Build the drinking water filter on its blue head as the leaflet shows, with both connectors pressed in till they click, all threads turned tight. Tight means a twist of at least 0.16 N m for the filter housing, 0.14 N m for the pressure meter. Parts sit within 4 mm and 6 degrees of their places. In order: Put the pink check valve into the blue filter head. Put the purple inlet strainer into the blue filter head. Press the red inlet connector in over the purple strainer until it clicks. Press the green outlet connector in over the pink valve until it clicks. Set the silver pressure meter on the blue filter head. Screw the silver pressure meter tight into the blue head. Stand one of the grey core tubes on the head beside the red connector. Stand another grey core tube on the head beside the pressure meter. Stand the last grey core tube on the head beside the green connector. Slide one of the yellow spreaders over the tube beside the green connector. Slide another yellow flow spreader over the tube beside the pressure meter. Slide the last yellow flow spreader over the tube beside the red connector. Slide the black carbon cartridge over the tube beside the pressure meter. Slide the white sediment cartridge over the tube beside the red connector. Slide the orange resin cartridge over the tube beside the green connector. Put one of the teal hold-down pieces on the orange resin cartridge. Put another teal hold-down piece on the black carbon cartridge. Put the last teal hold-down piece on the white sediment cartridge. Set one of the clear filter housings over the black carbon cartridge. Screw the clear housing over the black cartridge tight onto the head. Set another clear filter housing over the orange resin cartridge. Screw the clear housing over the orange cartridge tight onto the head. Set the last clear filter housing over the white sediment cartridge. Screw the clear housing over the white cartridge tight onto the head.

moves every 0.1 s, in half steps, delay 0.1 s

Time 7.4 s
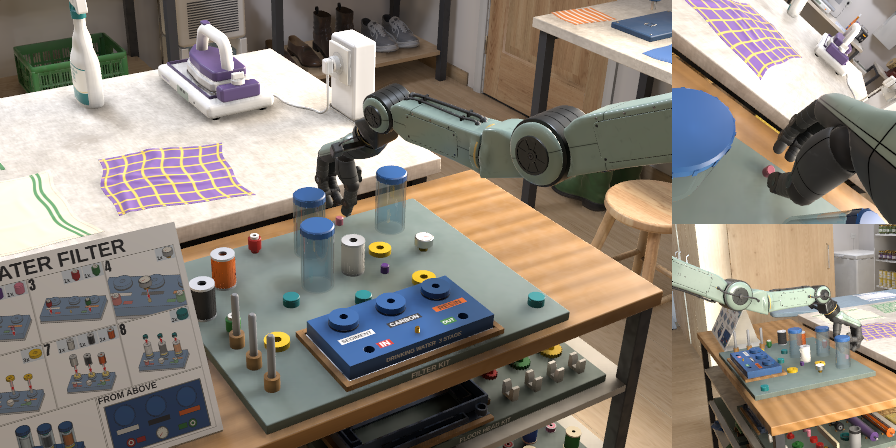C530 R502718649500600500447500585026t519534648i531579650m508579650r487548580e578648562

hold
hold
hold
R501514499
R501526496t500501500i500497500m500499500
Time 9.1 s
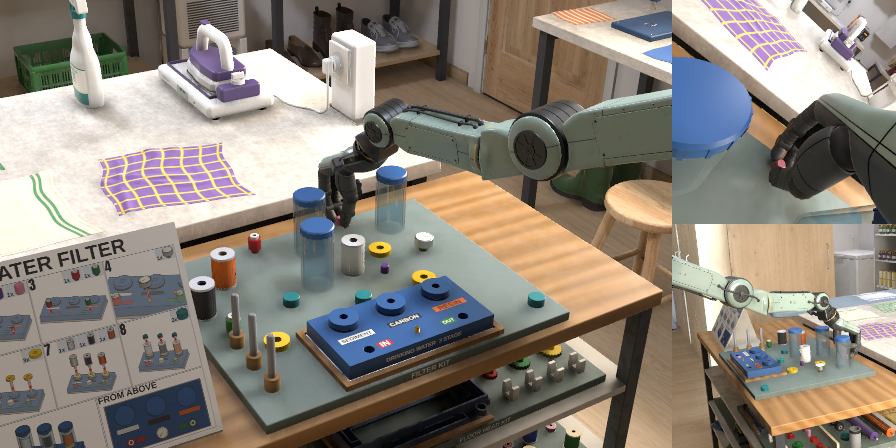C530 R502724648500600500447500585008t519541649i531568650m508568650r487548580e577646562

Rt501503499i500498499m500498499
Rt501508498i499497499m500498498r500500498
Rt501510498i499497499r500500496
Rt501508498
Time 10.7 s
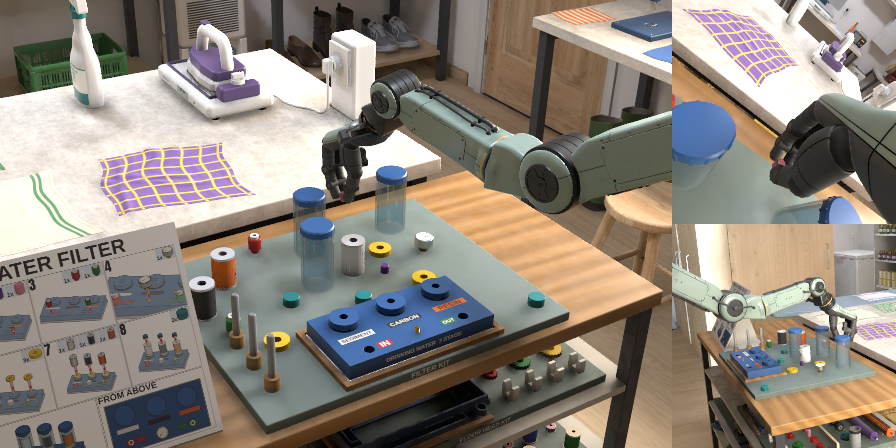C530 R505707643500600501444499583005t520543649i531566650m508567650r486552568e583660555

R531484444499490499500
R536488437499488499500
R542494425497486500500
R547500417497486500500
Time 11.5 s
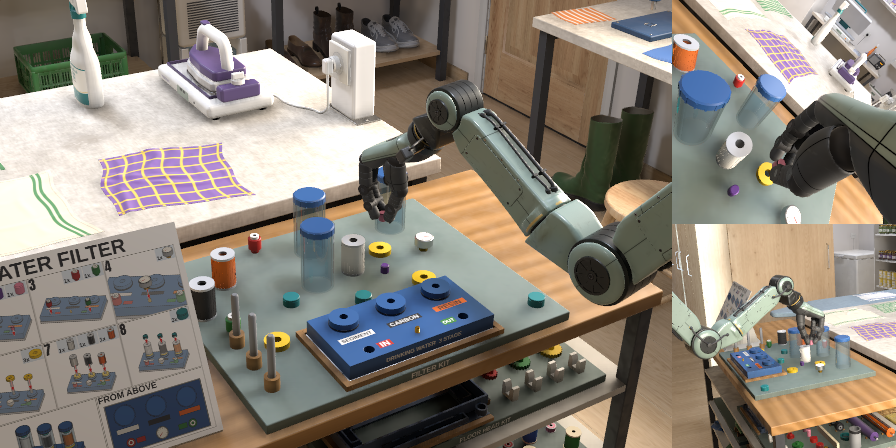C530 R524703610499600501429498570005t520543649i531566650m508567650r486552568e602686533

R553506403497482500500
R554506401497482500500
R554508401497482497500
R553508403497482497500
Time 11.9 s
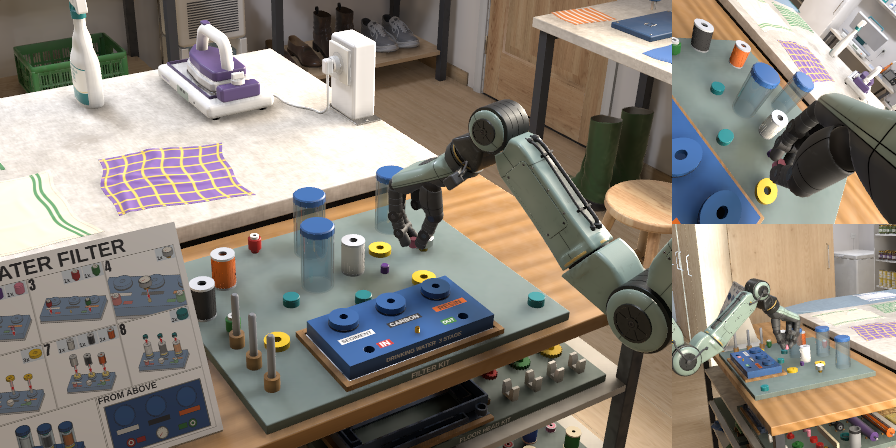C530 R536704588499600501420498561005t520543649i531566650m508567650r486552568e615694519

R553510406497484497500
R550514411497484500500
R542518422497486500500
R533520439497490497500
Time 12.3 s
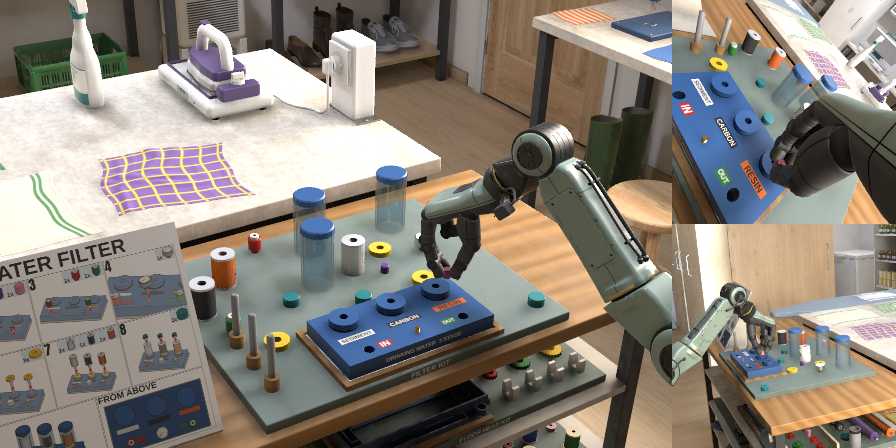C530 R548706568499600501414499550005t520543649i531566650m508567650r486552568e627699505

R520524463497494497500
R509522483499496499500
R503514494
R500504500
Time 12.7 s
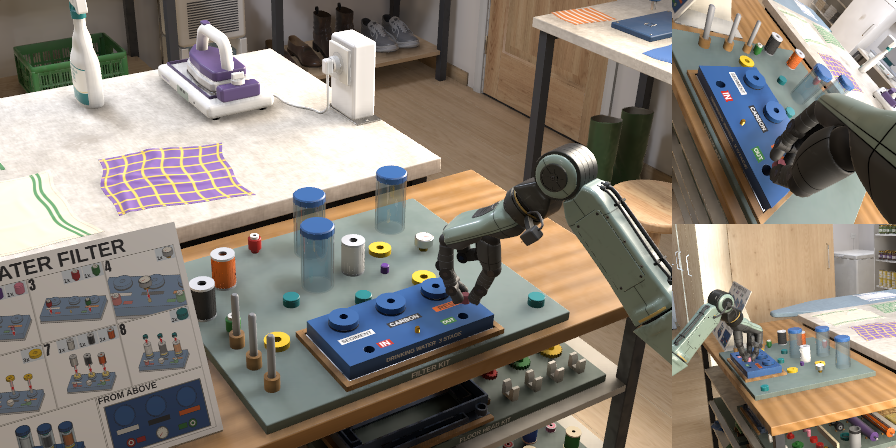C530 R551710561500600501412500547005t520543649i531566650m508567650r486552568e632700500

hold
hold
R499510501499500504500
R499520501499500507500
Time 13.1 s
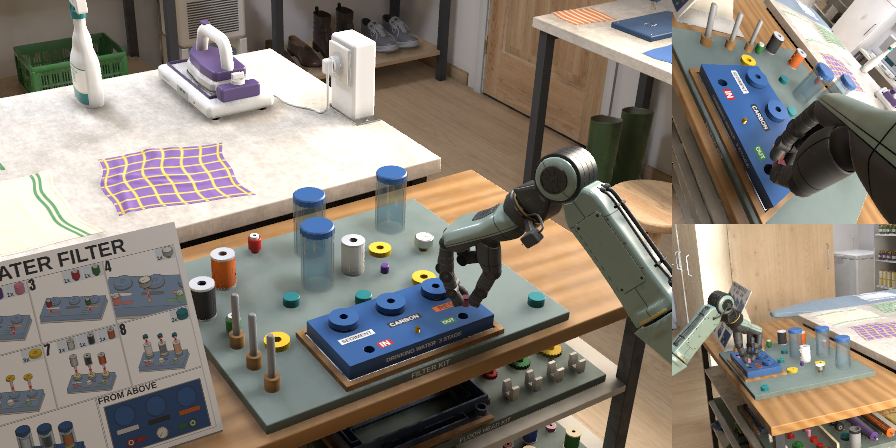C530 R551711561499600500412499547005t520543649i531566650m508567650r486552568e632700500

R500522500499500504500
R499518499
R499516499
R500514500
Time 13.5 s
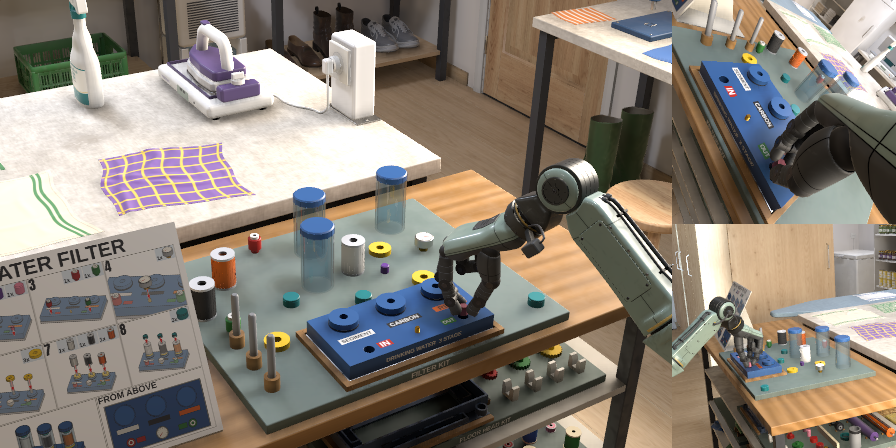C530 R551716561497600499412498547005t520543649i531566650m508567650r486552568e634700497

hold
hold
hold
R500500500
hold
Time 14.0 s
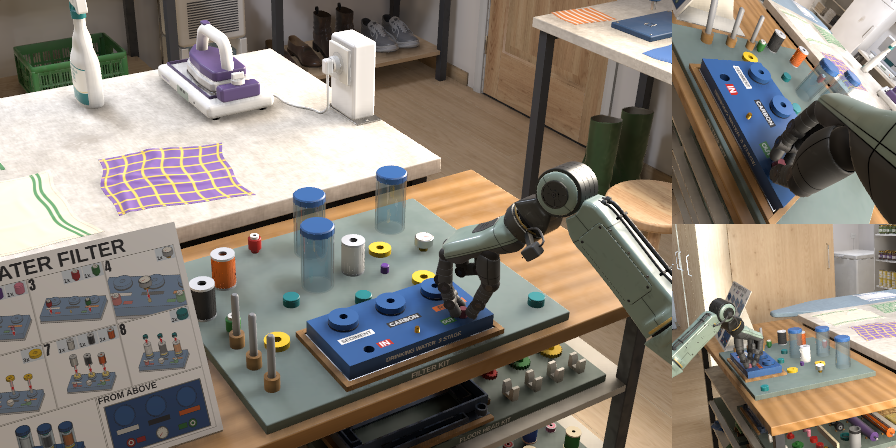C530 R551716561497600499412498547004t520543649i531566650m508567650r486552568e634700497

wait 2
Rt501506498i499497499m500496498
Rt500501500i500499500m500499500
Rt500499500i500501500m500501500
hold
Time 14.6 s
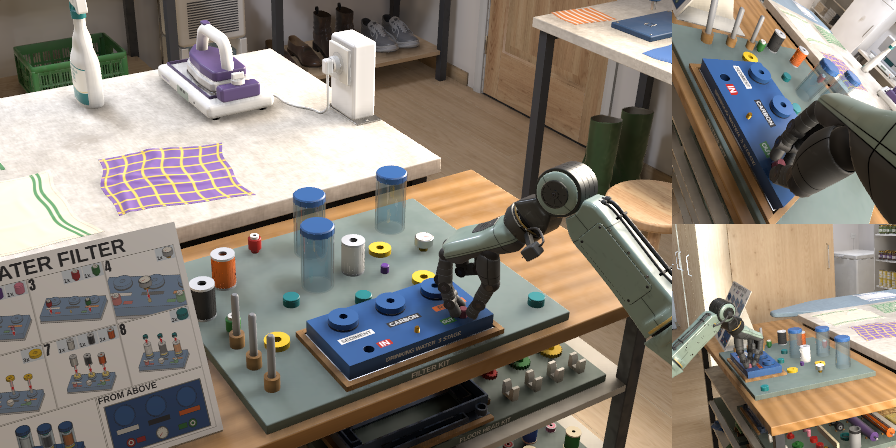C530 R551716561497600499412498547006t520542649i531567650m508568650r486552568e634700497

Rt500499500i500501500m500501500
Rt500499500i500501500m500501500
Rt500495500i500504500m500504500
Rt500492500i500509499m500509499r500498505
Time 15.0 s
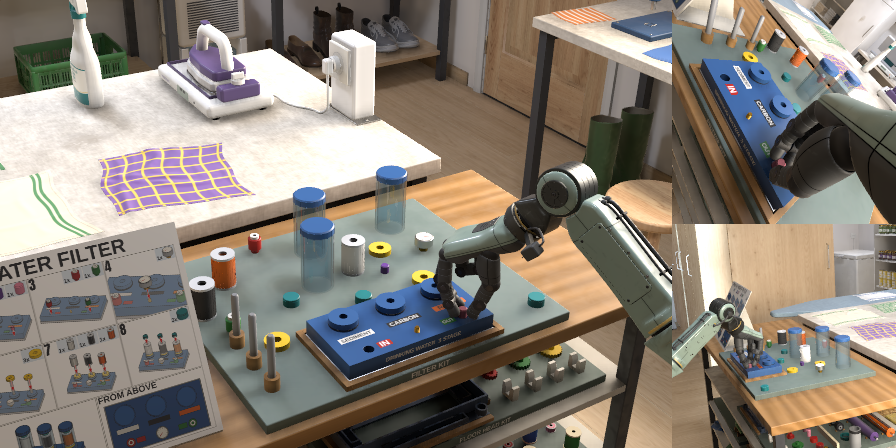C530 R551716561497600499412498547009t520541649i531569650m508570650r486552568e634700497

Rt500492500i499508500r500499506
Rt500496500i499504500m500503500r500499506
Rt499500500r500499506
Rt500502500r500498505
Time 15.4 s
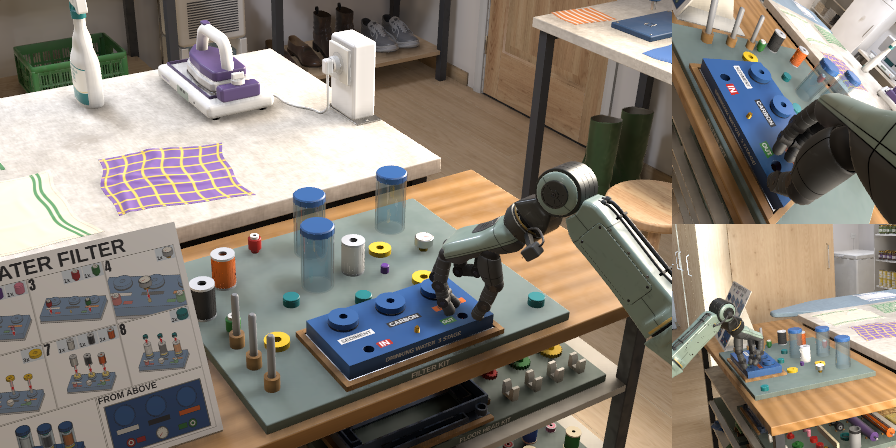C530 R551716561497600499412498547024t520534649i531576650m508577650r487551574e634700497

Rt500503500r500498504
hold
Rt500502500
R497494503500502500500t500498500i500503500m500503500r500500501
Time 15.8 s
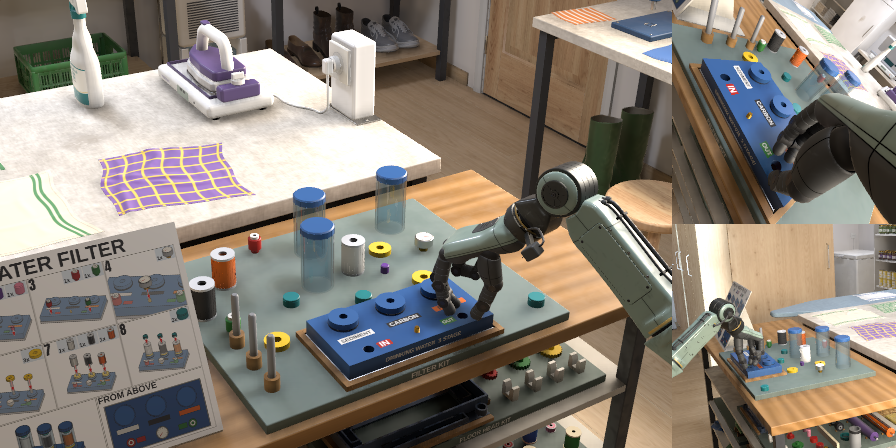C530 R551716561497600499412498547021t520537649i530576650m508576650r487548579e634700497

R494476508500504500500t500497500
R486462523500512500500m500502500
R467464549500528500500
R451472573499542499500
